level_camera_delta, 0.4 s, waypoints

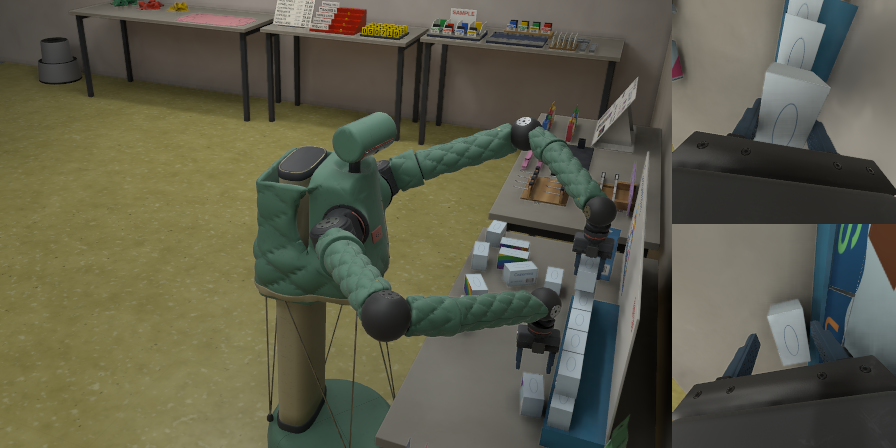R 565 1227 1539, 0 100 0, 97 0 -23, 72. L 777 1080 1802, 0 100 0, 92 0 -39, 54. Base. Camera 1334, 0 46 89, 100 -1 0

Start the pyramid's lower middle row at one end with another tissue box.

R501532500 L504515498500500500498 B500500500
